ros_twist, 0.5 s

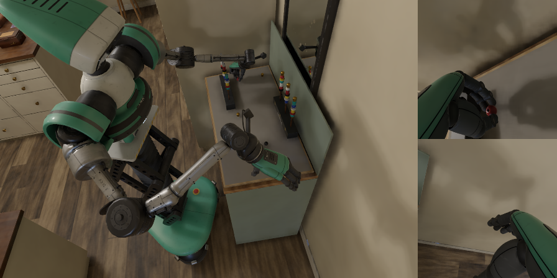R 579 -173 1158, 0 0 -100, 100 0 0, 96, tips 15 -12 123, 21 106 124, 4 106 125, -13 107 122, -28 104 102. L 321 621 848, -13 -10 -99, 64 -77 0, 11, tips 15 -33 125, 24 -60 126, 7 -59 125, -10 -41 64, -21 -39 58. Base. Camera 580 -575 1865, -25 57 -78, 96 23 -14

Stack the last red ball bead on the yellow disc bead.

right_twist: {linear: {x: 0.000, y: 0.000, z: 0.000}, angular: {x: 0.00, y: 0.00, z: 0.00}}
right_gripper: {position: 0.096}
right_thumb: {thumb_x: 0.000, thumb_y: 0.000, thumb_z: 0.000}
right_index: {index_x: 0.000, index_y: 0.000, index_z: 0.000}
right_middle: {middle_x: 0.000, middle_y: 0.000, middle_z: 0.000}
right_ring: {ring_x: 0.000, ring_y: 0.000, ring_z: 0.000}
right_little: {little_x: 0.000, little_y: 0.000, little_z: 0.000}
left_twist: {linear: {x: -0.004, y: 0.000, z: 0.172}, angular: {x: 0.00, y: 0.01, z: -0.60}}
left_gripper: {position: 0.000}
left_thumb: {thumb_x: 0.000, thumb_y: -0.007, thumb_z: -0.002}
left_index: {index_x: -0.001, index_y: 0.005, index_z: -0.001}
left_middle: {middle_x: -0.001, middle_y: 0.006, middle_z: -0.002}
left_ring: {ring_x: 0.000, ring_y: 0.000, ring_z: -0.006}
left_little: {little_x: 0.000, little_y: -0.002, little_z: -0.005}
cmd_vel: {linear: {x: 0.000, y: 0.000}, angular: {z: 0.000}}
